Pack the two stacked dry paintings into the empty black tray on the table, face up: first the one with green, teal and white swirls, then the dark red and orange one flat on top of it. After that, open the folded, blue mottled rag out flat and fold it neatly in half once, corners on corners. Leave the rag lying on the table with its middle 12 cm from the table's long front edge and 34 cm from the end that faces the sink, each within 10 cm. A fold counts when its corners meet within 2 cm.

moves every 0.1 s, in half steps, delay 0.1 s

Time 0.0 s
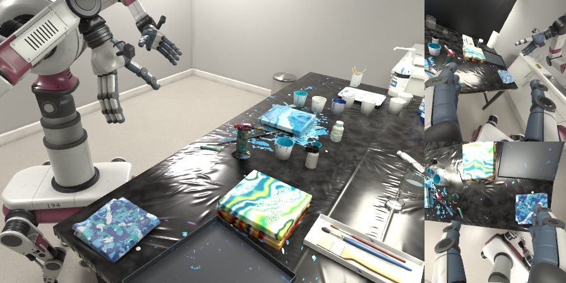C531 R457573423540591500448523418126t500425645i523574647m500574647r477574647e386559372 L455574540535522409419458459126t500576645i523426647m500426647r477426647e394531655

hold
R502500498
R505498495498502500500
R513494488494504499500
R522490479490504497500
R531486472485506496500
R540484469483508494500
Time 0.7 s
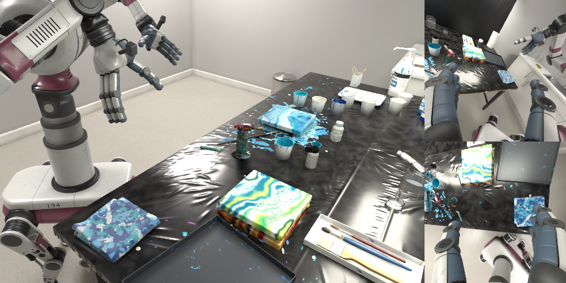C531 R460572419542591494446519418126t500425645i523574647m500574647r477574647e388556372 L455574540535522409419458459126t500576645i523426647m500426647r477426647e394531655

R552480467479508495500
R560476468477506493500
R569474473475504491500e539448509
R578476480472502489500e550448514
R588478491472502489500
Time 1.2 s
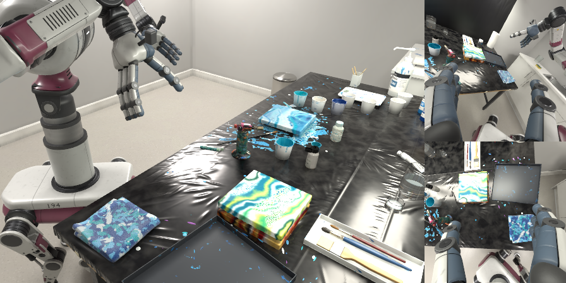C531 R476566411546585474443506418126t500425645i523574647m500574647r477574647e398543374 L455574540535522409419458459126t500576645i523426647m500426647r477426647e394532655

R593484502475498491500e570460525
R594492512477496491500
R596508524481494490500
R597518534483494490500
R590532541487494494500e598584542 Le502500500
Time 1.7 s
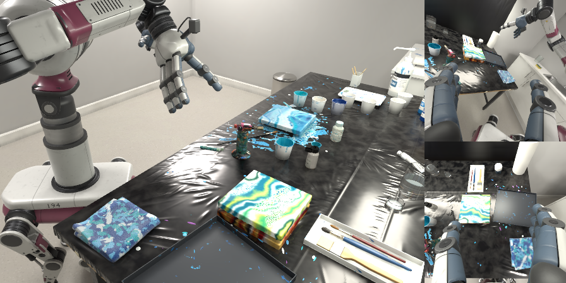C531 R501564413552575459444493417126t500425645i523574647m500574647r477574647e417532383 L455574540535522409419458459126t500576645i523426647m500426647r477426647e394531655

R584544546489494495500e596620542
R582568544494494497500e589628547
R580588546e578614555
R564590544498498500500e554590547
R543572537e535568540
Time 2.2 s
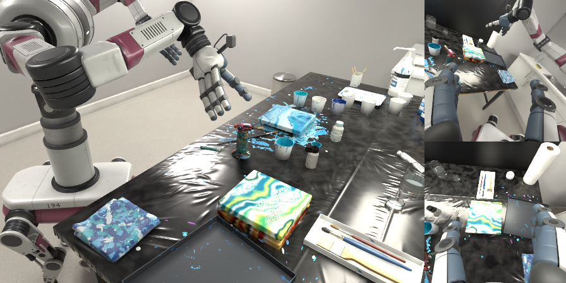C531 R521578424555571456448488416126t500425645i523574647m500574647r477574647e436555395 L455574540535522409419457459126t500576645i523426647m500426647r477426647e394531655

R528568531500498500500e524562533
R523562525500500502500e518554530
R516554518e513544525
R510540513500502502500e506534517
R503526508e504522512
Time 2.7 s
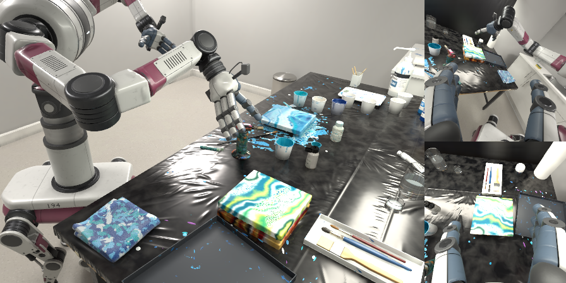C531 R528594431554572456448487415126t500425645i523574647m500574647r477574647e441568402 L455574540535522409419458459126t500576645i523426647m500426647r477426647e394531655

R502512504
hold
R500500500
hold
hold
R500508500e501488494 L502508500
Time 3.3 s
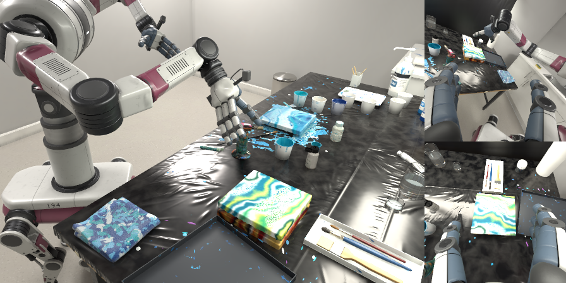C531 R528596432554572456448487416126t500425645i523574647m500574647r477574647e441570403 L455574540535522409419458459126t500576645i523426647m500426647r477426647e394531655

R502526502500500502500e506474485 L502524500500500502500e505534505
R502546502e512474482 L502542502e505560511
R502558500500500502500e514482482 L504554501500500502500e508574513
R502556500500500502500e514490486 L504554499e510574513
R500544498e515496488 L500546500e509564511
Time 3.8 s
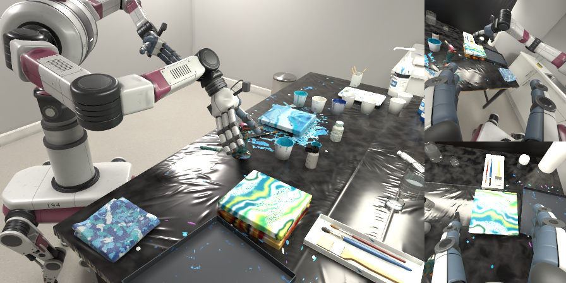C531 R528607432553572455448486416126t500425645i523574647m500574647r477574647e444565399 L456584540535523409420456459126t500576645i523426647m500426647r477426647e396546657

R498538500e515498488 L498540500e506560513
R498528500e513496488 L500534500e507558511
R500510500500500498500e511486489 L502526500498500502500e507542509
R498494500e503476494
R498492500e500482500 L500500500
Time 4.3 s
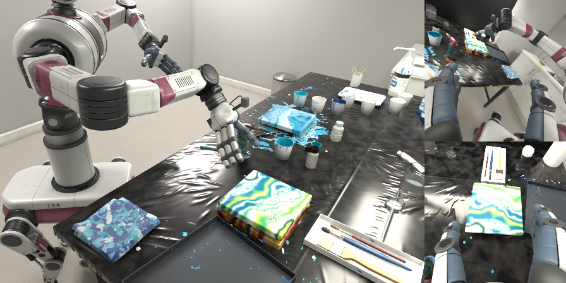C531 R528614432553572455448486416126t500425645i523574647m500574647r477574647e447563396 L456593540535522409420455459126t500576645i523426647m500426647r477426647e398558660

R500494500502500500500
L500504500500500500500
hold
R507506493t500507500i500493500m500493500r500493500
R522508479t500512500i500488500m500488500r500488500
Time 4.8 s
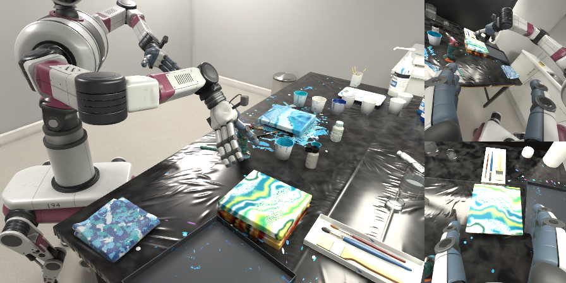C531 R528613432554572456448487416126t500425645i523574647m500574647r477574647e447562396 L456593540535522409420456459126t500576645i523426647m500426647r477426647e398558660

R540516463i500489500m500489500r500489500
R558524450500498502500t500509499i500496499m500496499r500496499
R569526439t500504501i500499500m500499500r500499500
R574528432502498500500t500497500i500499500m500499500r500499500
R578530432502498500500t500500499i500497500m500497500r500497500
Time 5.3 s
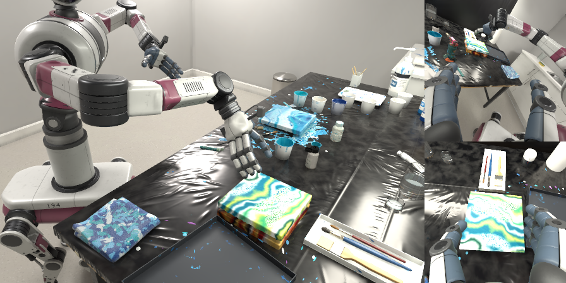C531 R542618420553573457449487415107t500437646i523562647m500562647r477562647e448564398 L456593540535522409420456459126t500576645i523426647m500426647r477426647e397558660

R578530432t500502499
R578530432500498500500t500506500r500497500
R578532432500496502500t500518502i500491501m500491501r500491501
R573536436t500502500i500499500m500499500r500499500
R562546448t500509501i500494501m500494501r500495501
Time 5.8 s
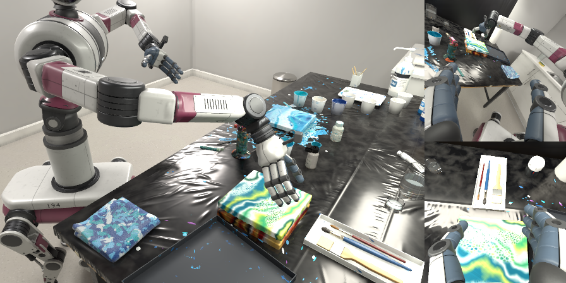C531 R562627401552575459451487414094t500445646i523556647m500556647r477556647e457569409 L456593540535522409420456459126t500576645i523426647m500426647r477426647e397558660

R550548461t500493498i500504499m500504499r500504499
R535540473500500498500
R522528483
hold
Rt500499500r500501500
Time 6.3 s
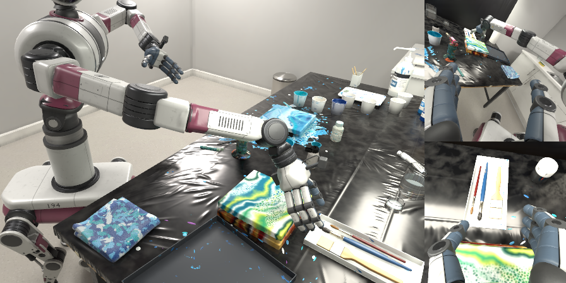C531 R572636393552575459451487414101t500440645i523559646m500559646r477558646e464577420 L456593540535522409420456459126t500576645i523426647m500426647r477426647e398558660

hold
hold
R495518505 L506512517506498499500
R487536510 L512524535514498496500
R478540517 L520534550520496495500
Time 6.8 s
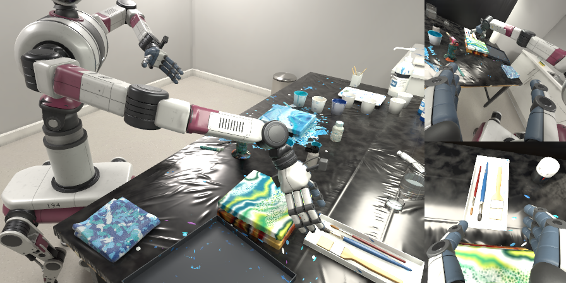C531 R572639394553574459451487414102t500440645i523559646m500559646r477559646e463578419 L457595543535524410420457457126t500576645i523426647m500426647r477426647e396554660

R473534522 L526542559524494495500
R467520526 L527546571528492494500
R461508529e477494459 L526548577529492492500
R460508531 L526548581531492492500
R463508527 L527546583531492494500
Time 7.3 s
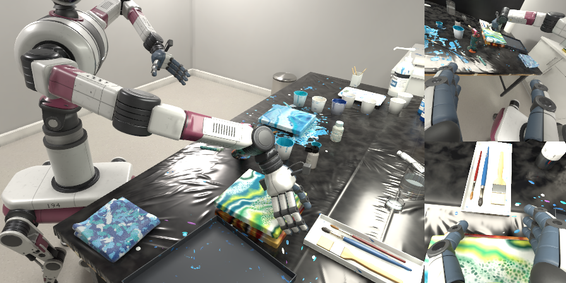C531 R563644400553574459450487414102t500440645i523559646m500559646r477559646e457577410 L463607561542541419421474445126t500576645i523426647m500426647r477426647e390543658

R482508514 L525542586531492494500
R502508498 L521538582530492494500
R515506490t500499500r500499500 L516528560522494495500
R517502488 L511516537516498498500
R517500488 L507512525512498498500
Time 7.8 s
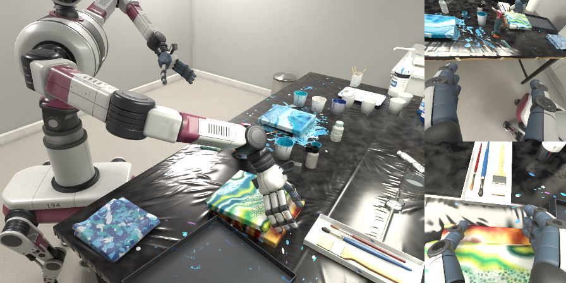C531 R562646402553574459451487414102t500439645i523559646m500559646r477559646e458577410 L469616581549556433424491436126t500576645i523426647m500426647r477426647e388536656

R516502486 L505512522508498499500e507482491
R517504488 L505510524508498499500e518464480
R517510488t500501500 L508510527510498499500e523454473
R515518488 L510510529510496497500e521464475
R509516493 L507510523e512482486
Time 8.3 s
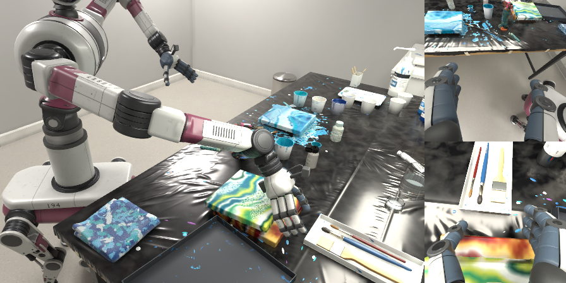C531 R566647398552574459451487414102t500439645i523559646m500559646r477559646e460580415 L470619587551561439425498434126t500576645i523426647m500426647r477426647e392528651

L503504510504500499500e503494496
R500500500 L500500500502500500500
hold
L500500500
hold
